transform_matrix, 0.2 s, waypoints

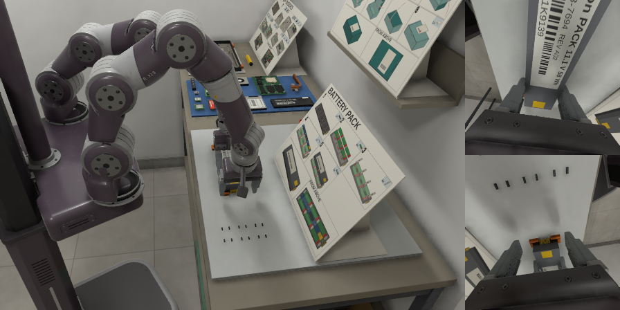R 363 -271 68, 12 27 -96, -90 43 0, 80. L 405 -178 46, -15 -31 -94, 90 -43 0, 59. Base. Camera -115 -884 781, 47 64 -61, 82 -57 4
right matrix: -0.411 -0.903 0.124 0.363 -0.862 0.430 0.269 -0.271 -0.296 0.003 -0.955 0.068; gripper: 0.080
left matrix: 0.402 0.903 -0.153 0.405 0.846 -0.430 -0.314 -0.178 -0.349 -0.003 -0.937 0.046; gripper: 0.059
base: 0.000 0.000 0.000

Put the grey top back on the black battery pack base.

right matrix: -0.411 -0.903 0.125 0.363 -0.862 0.430 0.269 -0.271 -0.296 0.003 -0.955 0.068
left matrix: 0.404 0.902 -0.150 0.406 0.848 -0.431 -0.308 -0.178 -0.343 -0.003 -0.939 0.042; gripper: 0.049
